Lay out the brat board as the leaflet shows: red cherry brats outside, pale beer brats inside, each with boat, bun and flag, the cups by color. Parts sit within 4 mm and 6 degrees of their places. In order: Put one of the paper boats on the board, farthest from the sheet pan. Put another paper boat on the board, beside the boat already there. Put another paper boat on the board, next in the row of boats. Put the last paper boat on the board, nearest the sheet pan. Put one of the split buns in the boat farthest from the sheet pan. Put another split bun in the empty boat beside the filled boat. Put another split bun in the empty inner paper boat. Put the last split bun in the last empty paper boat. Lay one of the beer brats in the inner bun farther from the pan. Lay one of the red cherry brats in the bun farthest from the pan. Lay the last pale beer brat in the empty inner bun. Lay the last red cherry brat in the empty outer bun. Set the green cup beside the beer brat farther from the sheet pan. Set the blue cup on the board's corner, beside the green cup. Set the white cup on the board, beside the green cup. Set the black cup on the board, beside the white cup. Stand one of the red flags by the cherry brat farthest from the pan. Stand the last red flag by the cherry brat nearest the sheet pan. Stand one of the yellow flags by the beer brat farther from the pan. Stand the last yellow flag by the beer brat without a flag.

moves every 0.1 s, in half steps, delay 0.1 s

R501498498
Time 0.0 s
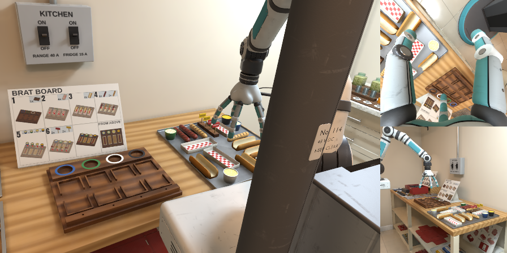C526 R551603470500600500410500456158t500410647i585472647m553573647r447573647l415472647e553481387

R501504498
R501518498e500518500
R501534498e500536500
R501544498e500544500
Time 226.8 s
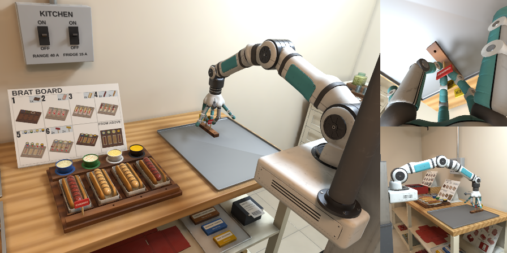C526 R540654584501600500447501585018t500483646i613463629m510514647r490514647l387463629e579548500

Rt500505500m496495499r504495499
Rt500505500m497495499r504495499
Rt500505500m497496500r504495500
Rt500505500m496495501r505495502
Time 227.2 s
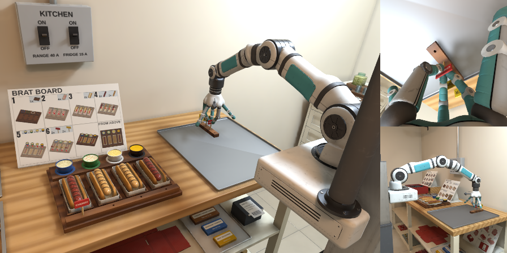C526 R540654584501600500447501585004t500490647i613463629m507508647r493508647l387463629e579548500

Rt500501499m496497501r504496501
Rt500507495i498501501m495495494r506494493l501501501
Rt500513491i495502504m491490490r509489488l504502504
Rt500517489i494502505m490488488r511487486l506502505
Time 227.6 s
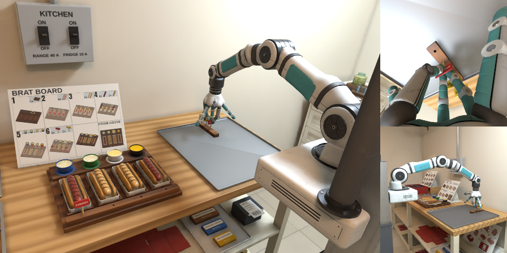C526 R540654584501600500447501585002t500491647i612464630m507506649r494506650l388463630e579548500

Rt500515491i494502505l506502505
Ri494502505m490488490l506502505
Ri494502505r510487489l506502505
Ri494502504l506502505
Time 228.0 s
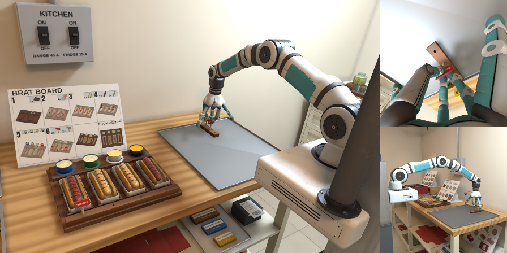C526 R540654584501600500447501585000t500493646i605466635m506507647r494507648l394466635e579548500

R501496498i494502504l505502504
R501484498i493502504m490487490l503501502
R501468498i493502504r510487490
R501456498i493502504
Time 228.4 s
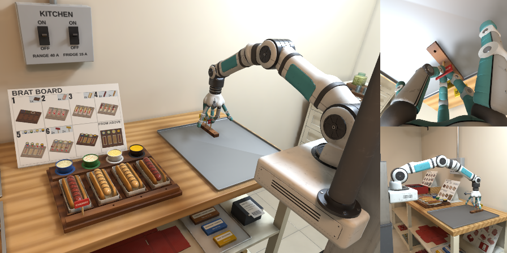C526 R540652584501600500447501585001t500493646i597469641m506507647r494507647l401468641e579546499

R500450492i494502503
R491456465
R478466435
R470480413
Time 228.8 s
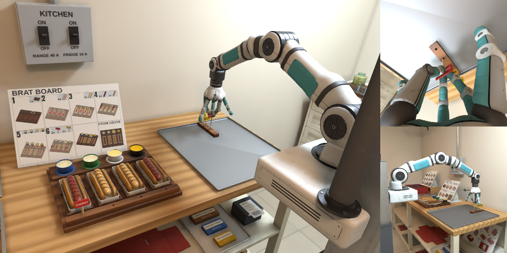C526 R539643581501600500447500585000t500493646i591471644m506507647r494507647l403469642e579539496

R468490403
R466496399
R466496399
R466498399
